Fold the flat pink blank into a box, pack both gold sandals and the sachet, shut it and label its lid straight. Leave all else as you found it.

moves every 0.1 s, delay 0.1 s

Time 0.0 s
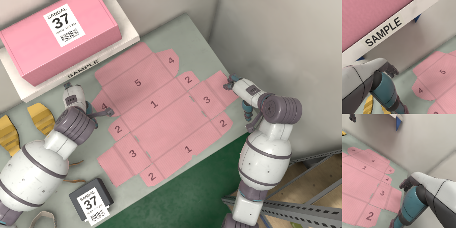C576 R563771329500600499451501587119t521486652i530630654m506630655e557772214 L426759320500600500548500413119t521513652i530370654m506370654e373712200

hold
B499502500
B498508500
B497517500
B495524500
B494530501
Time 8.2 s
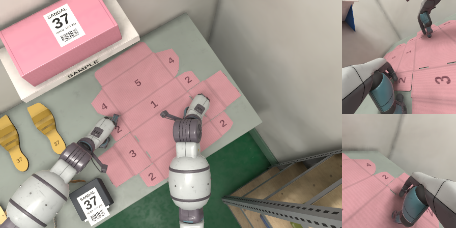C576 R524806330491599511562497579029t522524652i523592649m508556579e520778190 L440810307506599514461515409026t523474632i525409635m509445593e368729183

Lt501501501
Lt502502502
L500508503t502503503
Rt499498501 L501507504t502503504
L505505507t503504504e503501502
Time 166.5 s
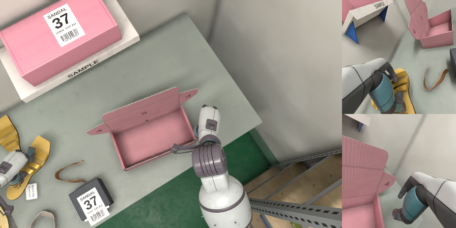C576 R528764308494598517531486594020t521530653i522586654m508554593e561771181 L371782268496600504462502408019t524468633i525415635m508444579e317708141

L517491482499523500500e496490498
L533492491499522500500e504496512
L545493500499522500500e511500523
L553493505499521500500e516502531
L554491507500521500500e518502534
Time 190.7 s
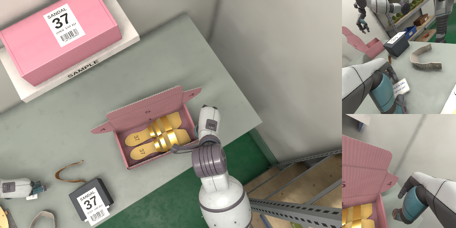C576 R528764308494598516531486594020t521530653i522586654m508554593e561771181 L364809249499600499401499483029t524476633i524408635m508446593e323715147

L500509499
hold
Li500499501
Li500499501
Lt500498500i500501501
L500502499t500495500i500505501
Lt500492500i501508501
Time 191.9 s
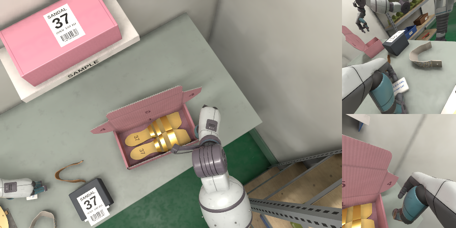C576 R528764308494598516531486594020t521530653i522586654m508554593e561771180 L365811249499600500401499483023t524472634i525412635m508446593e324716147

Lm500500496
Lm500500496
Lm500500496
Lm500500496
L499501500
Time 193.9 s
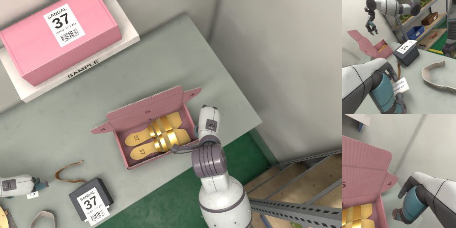C576 R528764308494598517531486594020t521530653i522586654m508554593e561771180 L373792251498600499403498474023t525472633i526413635m509444581e319707146

L547487521500484500500e508493518
L547487520500484500500e510492521
L546487521501484500500e511490522
L546487521501484500500e513490524
L547488521501484500500e516491526
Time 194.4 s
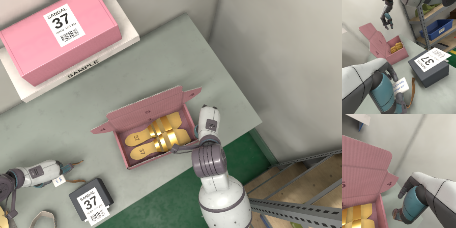C576 R528764308494598516531486594020t521530653i522586654m508554593e561771181 L399785263499600499416498445023t525472633i526413636m509444581e324702157

L547488521501484500500e518492527
L547488521501485500500e521494528
L547490520501485500500
L548493520501484500500
L549496519501484500500
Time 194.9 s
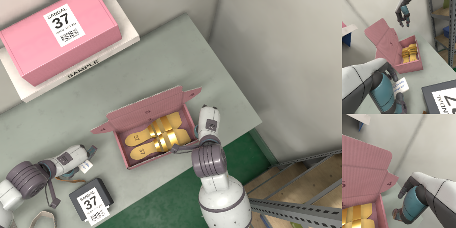C576 R528764308494598516531486594020t521530653i522586654m508554593e561771181 L421779273499600498433498426023t525472633i526413636m509444581e334698172

L550498518501484501500
L550498518501484501500e538511527
L550499517501484501500e541511527
L549500517501484501500e543512525
L546503516501485501500e544513522
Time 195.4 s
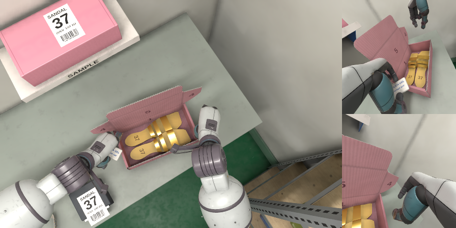C576 R528764308494598516531486594020t521530653i522586654m508554593e561771181 L450777284499600498459498409023t525472633i526413636m509444581e353704187

L540506516501487501500e542512518
L528517512501491501500e533515511
L515528507501495500500e523518504
L505536505e515519498
L500536504e511518496
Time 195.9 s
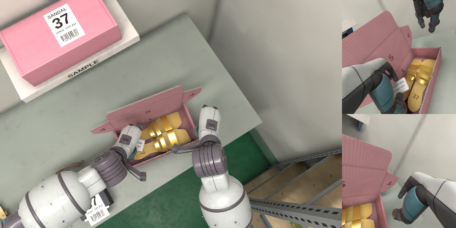C576 R528765308494598516531486594020t521530653i522586654m508554593e561771180 L468783291499600499478498402023t525472633i526413636m509444581e372711195

L499535502
L500533501
L500526502
L500523501
L500521500e508517494
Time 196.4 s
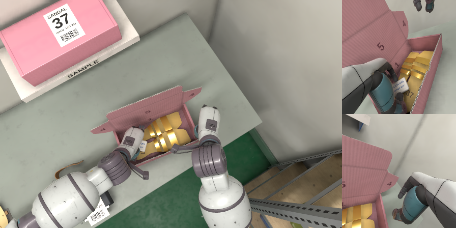C576 R528764308494598516531486594020t521530653i522586654m508554593e561771181 L468799292500600499478499402023t525472633i526413636m509444581e377720193

L501520500e509522491
L501512500e506516493
Le503507497
hold
L500502500
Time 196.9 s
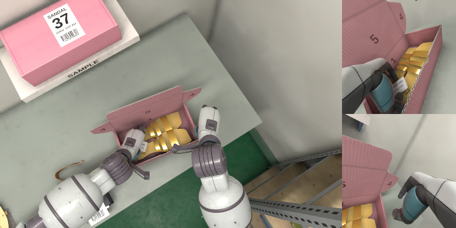C576 R528764308494598516531486594020t521530653i522586654m508554593e561770180 L468807293500600499478499402023t524472633i526413635m509444581e380727190

L500502500500500501500t501498500i500503499
Lt500499500i500501500
Lt500501500i500499500
hold
Lt500501500i500499500
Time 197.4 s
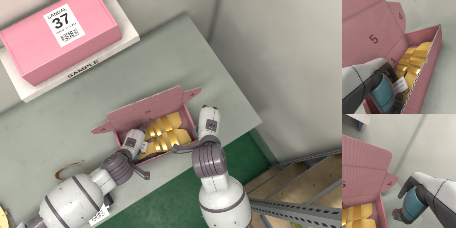C576 R528764308494598516531486594020t521530653i522586654m508554593e561770180 L468807293499600499478499402023t525472633i525412635m509444581e381727190

Lt500502500i500499500
Lt500504500i500497500
Lt498506504i499493503m500501504
Lt497506504i498495503m500501507
Lt498505504m500500507
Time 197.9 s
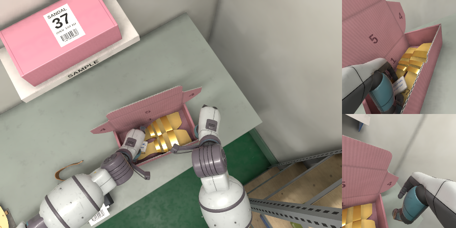C576 R528764308494598516531486594020t521530653i522586654m508554593e561770180 L468807293499600499478499402030t524476635i525406637m509445583e381727190

Lt498505504m500500507
Lm500500505
Lt499505503
Li500501500m500500502
hold
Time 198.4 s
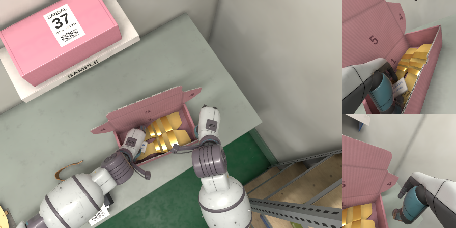C576 R528764308494598516531486594020t521530653i522586654m508554593e561770180 L468807293499600499478499402032t522478637i524405638m508446592e381726190

L499502499t500505502
L499492498t501506502
L499479497t502505502
L497465497
L495457496t501497498e482481504
L491453495500499499500t500496497e478478502
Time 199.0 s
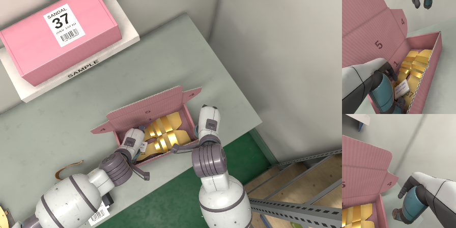C576 R528764308494598516531486594020t521530653i522586654m508554593e561770181 L468799292499600500478499402037t523483640i524406638m508446593e377724191

L487453492500497497500t500496498e474481498
L476457489501494494500t500498499e465488487
L466465485501491490500e457498477
L457471482501487487500e452505467
L453473480502486485500e452509461
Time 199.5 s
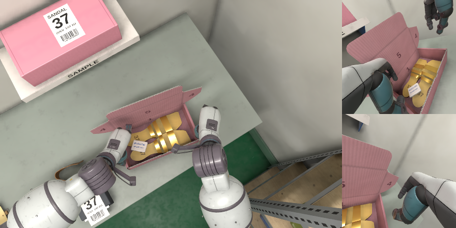C576 R528764308493598516531486594020t521530653i522586654m508554593e561771180 L459776287507600502487503401032t524478637i524406638m508446593e361716186

L452474479502485485500e454509456
L453475479502485485500e458510454
L453475479502485485500e462509453
L456478480502486486500e466508455
L472486487501491491500
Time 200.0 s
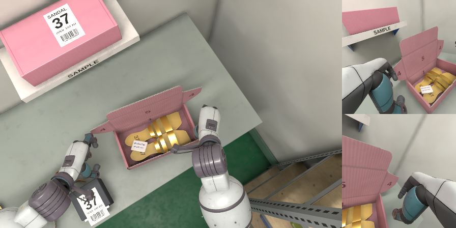C576 R528764308493598516531486594020t521530653i522586654m508554593e561771180 L435762276531594512515508401032t524478637i524406638m508446593e338721163

L490496495
hold
L501502502499500500500
hold
hold
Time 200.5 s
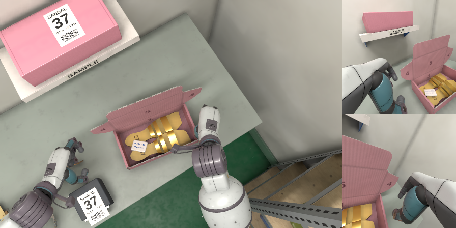C576 R528764308494598516531486594020t521530653i522586654m508554593e561771181 L429758273538591516523507403032t524478637i524406638m508446593e333722156

Lt501503504i500496506m500500505
L500500500t502512512i501484514m499494527
Lt501524515i503473514m497465552
Lt498529510i505475508m497435552
Lt498521503i505487502m497440530
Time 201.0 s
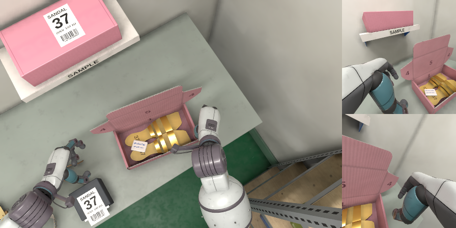C576 R528764308494598516531486594020t521530653i522586654m508554593e561771181 L428758273538591515523507403058t525491649i524388652m507438624e333722156

Lt498510500i503495501m501463509
Lt498505499i502496499m501481500
hold
hold
Li500499500
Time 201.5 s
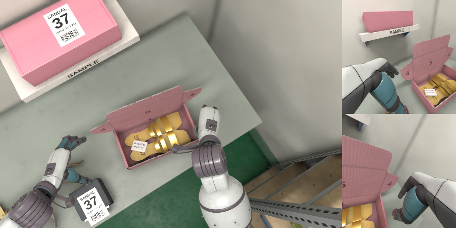C576 R528764308494598516531486594020t521530653i522586654m508554593e561771181 L428758273538591515523507403119t522514652i530371653m506371655e333722156

Rt500499501i500502501m500500501
Rt500490502i500513503m500502514
Rt500475502i500527502m499512538
Rt500466500i503534499m497547555
Rt500468497i507528497m498571544
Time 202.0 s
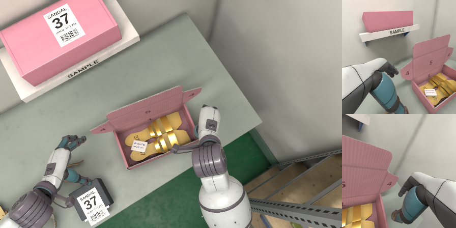C576 R528764308494598516531486594031t521523655i522596657m508554602e561771181 L428758273538591515523507403119t522514652i530370653m506370654e333722156

Rt500480496m499561520
Ri504506498
Rt500497499m500510499
hold
hold
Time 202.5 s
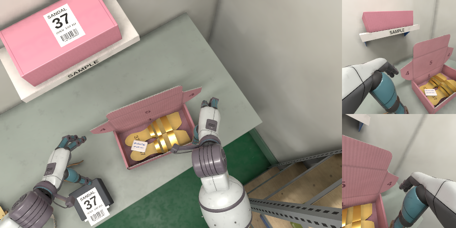C576 R528764308494598516531486594119t521486652i529625655m506629655e561771181 L428758273538591515523507403119t522514652i530370653m506370654e333722156

Rm500501500
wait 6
R500499500e490504500
Re475511499
Re464515499
R500500500e461515500
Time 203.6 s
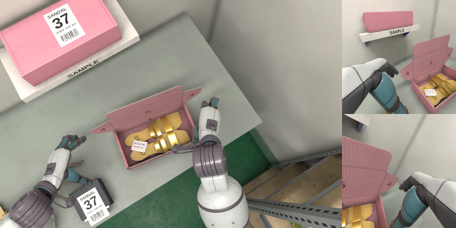C576 R528764308493598516531486594119t521486652i529624655m506630654e557773180 L428758273538591516523507403119t522514652i530370653m506370654e333722156

Re460513501
Re459511502
Re459509502
Re459508502
Re463506503
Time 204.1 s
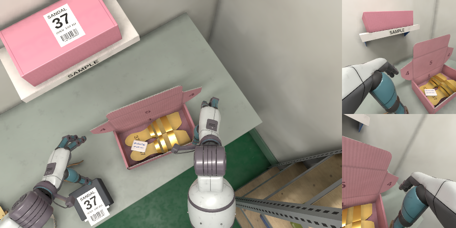C576 R528764308493598516530487594119t521486652i529624655m506630654e536779180 L428758273538591515523507403119t522514652i530370653m506370654e333722156

hold
hold
hold
R501500500
hold
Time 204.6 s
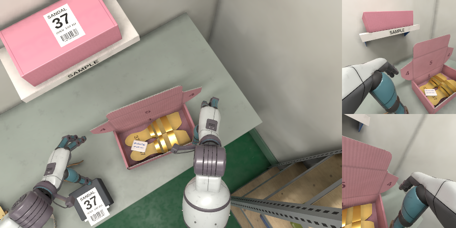C576 R528764308493598516531486594119t521486652i529624655m506630654e526781181 L428758273538591515523507403119t522514652i530370653m506370654e333722156

hold
hold
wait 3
R507494509498490503500t500508502i500501500m500497500 L519486509498498504500t500492501i500506501m500503500
R515486518496480506500t500512501i500497499m500493500 L538473518496496509500t500488501i500509501m500507500
R522482525495476508500t500514501i500494499m500491500 L552464524494495512500t500487501i500511501m500510500e545472566
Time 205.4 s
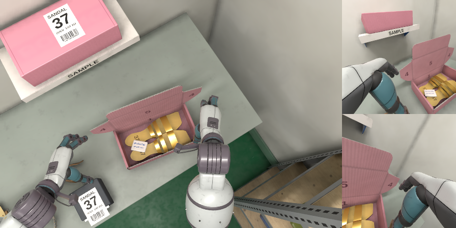C576 R528763309492599515526488596119t521488652i529624655m506630654e529780183 L430756274536592515524506403119t521512652i530372654m506370654e335722159

R523485525495475509500t500512500i501491499m500490500e530475541 L553468524493494513500t500489500i500510500m500511500e550467565
R519483523495475509500t500510500i501491500m500490500 L550466523494494513500t500489500i500510500m500511500e554465561
R516480522495475509500t500510500i500490500m500489500 L546466521494495512500t500489500i500510500m500510500e558464556
R516479522495475509500t500511500i500490500m500489500 L545466521494495512500t500489500i500510500m500510500e561462550
R517482521496476508500t500511500i500490500m500489500 L545468523495495511500t500489500i500511500m500511500e560452545
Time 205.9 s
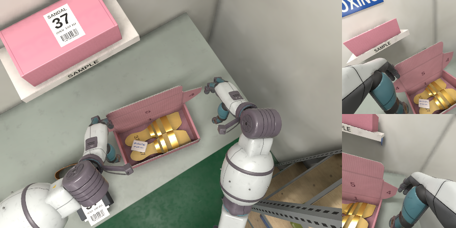C576 R537754320475597498483498599085t522507653i530611655m506614654e545766205 L455739286515599507533501405084t522492653i530390655m506387654e361706191

R513489514497485506500t500510500i500490500m500489500 L539473531496496509500t500489500i500511500m500511500e552437537
Rt500509500i500489500m500489500 L528479538497498507500t500490500i500511500m500511500e545430529
Rt500508500i500489500m500489500 L512485545498499504500t500491500i500511500m500511500e539446519
R498498499t500508500i500489500m500489500 L501492548500499501500t500492500i500511500m500511500e534473512
Rt500507500i500495500m500495500 L497505539t500493500i500505500m500510500e524496506
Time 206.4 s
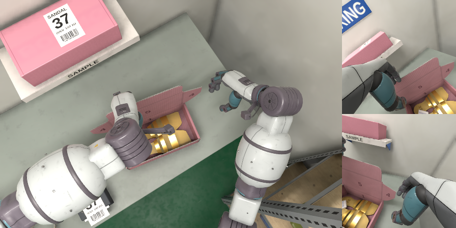C576 R542749325468594487462500592049t521524653i530592655m506594655e551756216 L471726306500600498538499408047t522475653i530409655m506406654e388677209

Rt500502500i500496500m500495500 L498518525t500498500i500504500m500505500e513508503
Rt500503500m500496500 L499526512t500498500m500504500
Rt500504499i500495499m500497499 L500527504i500503500m500501500
Rt500501500i500499500m500499500 L499518499t500492498i500506498m500503499
L499507499t500499500i500500499m500501500
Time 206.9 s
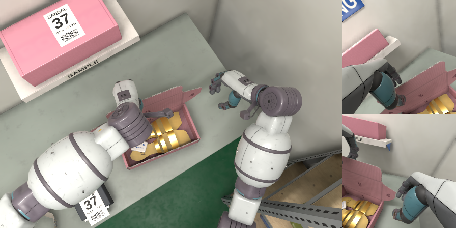C576 R542749326468594487462500592036t522530653i530586654m506587654e551756216 L470735315500600499539499408035t522471653i530415655m506414654e396679211

Rt500499500 Li500498500
hold
Rm500499500
hold
Lt500497500i500502500m500503500
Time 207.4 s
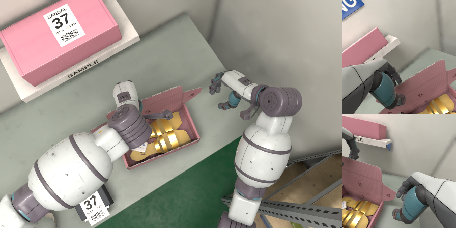C576 R542749326468594487462500592036t521530653i530586655m506586654e551756216 L470737315501600500539499408033t522469653i530415654m506415654e395681211

Lt500495500i500504500m500505500
Lm500505500
Lt500496500i500504500m500505500
Lt500497500i500504500m500505500
Lt500497500i500504500m500505500
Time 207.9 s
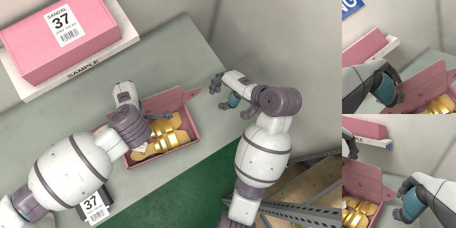C576 R542749326468594487462500592036t521530653i530586655m506586654e551756216 L470737315501600500539499408022t522464653i530420654m506422654e395681211

Lt500496500i500504500m500505500
Li500504500m500505500
Lt499496500i500504500m500505500
Lt499496500i500504500m500505500
Lt500496500i500504500m500505500
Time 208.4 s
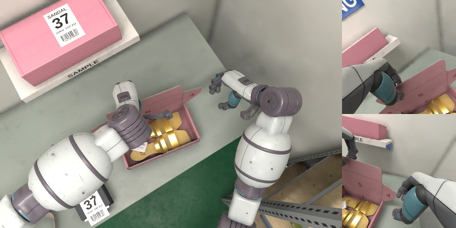C576 R542749326468594487462500592036t521530653i530586655m506586654e551756216 L470737315501600500539499408010t521458653i530426654m506430655e395681211

Lt500496500i500505500m500505500
Lt500496500i500505500
Lt500498500i500505500m500501500
Lt500499500i500501500m500501499
Lt501486495i500507497m500506497
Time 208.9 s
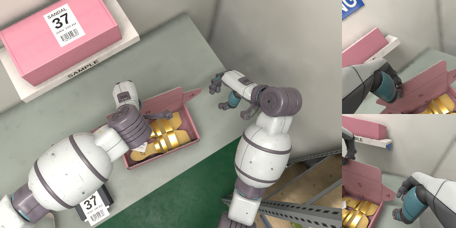C576 R542749326468594487462500592036t521530653i530586655m506586654e551756216 L470737315501600500539499408001t521455654i530433655m506433655e395681211

Lt503472489i499516493m501511495
Lt505464483i499522489m501514493
hold
Lt505465483m501514492
hold
hold
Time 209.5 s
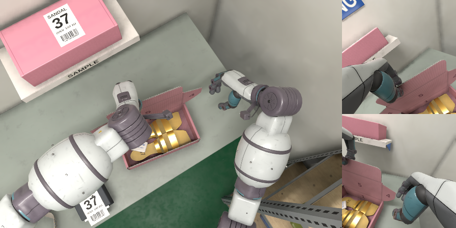C576 R542749326468594487462500592036t521530653i530586655m506586654e551756216 L470737315501600500539500408000t522452652i530435654m507434655e395681211

L503501493509500504500
L505503487517500507500
L506506485521500509500e488515495
L505509488521500509500e494531494
L504513492521500509500e497542492
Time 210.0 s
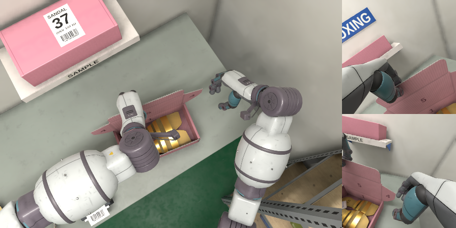C576 R542748325468594487462500592036t521530653i530586655m506586654e551756216 L471737312491597523537525411000t522451652i530435654m508434655e391683209

L502516496521500509500e500547490
L501520498521500509500e503550488
L501524499521499509500e506552486
L502528498521499509500e508554484
L502532497521500509500e510554481
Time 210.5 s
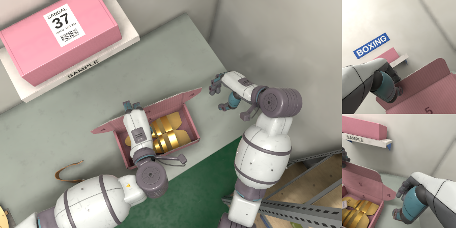C576 R542748325468594487462500592036t521530653i530586655m506586654e551756216 L472739310478581555532559426000t522448651i531432655m508431655e391704204

L502535496521500509500e511554478
L503532494521500509500e514551477
L505531490521500509500e517549476
L506529487521500509500e519546474
L507528484521500509500e521543473
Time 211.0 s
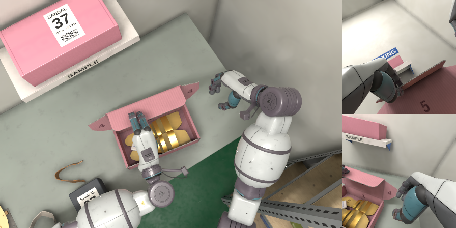C576 R542749326468594487462500592036t521530653i530586655m506586654e551756216 L474751306466546582518589458000t522450652i531432654m508431655e397730194

L507529483520500509500e523540473
L507531485519500508500e526536474
L505530489518500507500e528530477
L503524495510500505500e519519485
hold
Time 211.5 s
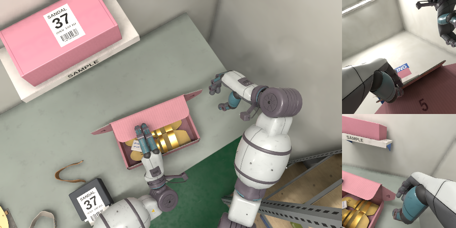C576 R542748325468594487462500592036t521530653i530586655m506586654e551756216 L477758298462505592503600495000t522450652i531431655m508429656e410748182

hold
hold
R499502505 L500506502486500495500t503474489i498520492m499515494e491514486
R498502507500501501500 L501500501477500491500t501491497i499507498m499505498e485519480
R498502507500502502500 L500496500474501490500t501500500i501500500m501500500
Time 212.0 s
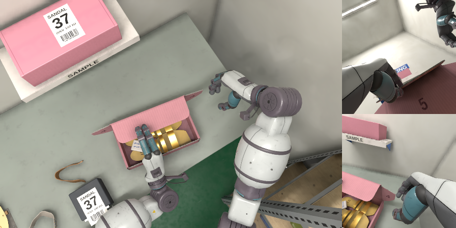C576 R541749326468594487462500592036t521530653i530586655m506586654e551756216 L477758298461512591505599490002t521451652i529430655m507428656e411751179

R498501507500502502500 L499493501475501490500t501500499i501501499m501501499e484503495
R497501508499502502500 L499489503478500491500t500499499i501502499m501502499e489496501
R497502507499502502500 L499486503481500492500t500498499i500502499e494494503
R498503505499502502500 L499486503483500493500t500500499i500500499m500500499e494490508
R498503505499502502500 L499484501484500493500t499505500i500496499m500497498e491484514
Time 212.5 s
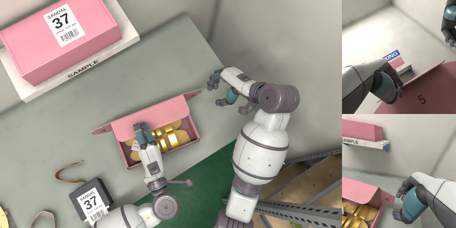C576 R540749329464592487465500594036t521530653i530586655m506586654e549755218 L477753298466549581519587455008t522454653i531426655m508425657e405753176

R498502506500502502500 L500482496484500494500t499511500i499492499m499493498e489481517
R497502506500502502500 L500481489484501494500t499513501i499488499m498489498e487480515
R497502505499502502500 L499481478485501493500t500511501i499487499e482478515
R497501504499502502500 L496480470485500492500i500493499m499495500e476475514
R498503504499502501500 L485485469485501489500t500503500i500499501m500499501e466476509
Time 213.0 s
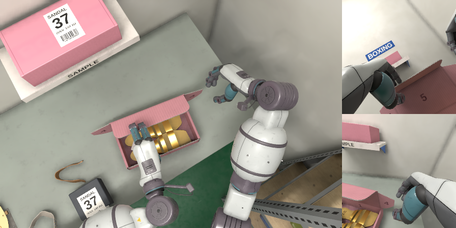C576 R538749332460591487469499595036t521530653i530586655m506586654e547755219 L477744291475572565528570434035t521468653i530412654m506414654e398743184

R498503505500502501500 L473488475487502485500i500503501e455480501
R497502505500502501500 L459492482489503480500e445487489
R496503505499502502500 L451495486489503477500e442499475
R496501505499502502500 L447496489490503476500e445508465
R497502505499503502500 L448498491491503477500e451512460
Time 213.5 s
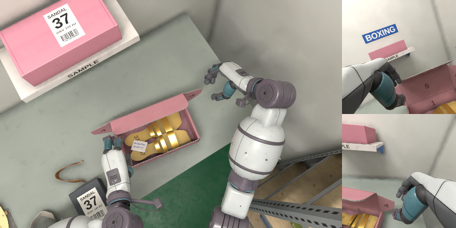C576 R537750335456589488472500596036t521530653i530586655m506586654e545755220 L461740279504587548542542420036t521470653i530414655m506413655e374735181

R498503505 L451503500491502479500e463513463
R499502505500502501500 L455509511491500482500e477514469
R499502506500502502500 L459516525491499485500
R498503506499502502500 L461522535491498488500
R498503506499502502500 L462525540491497490500
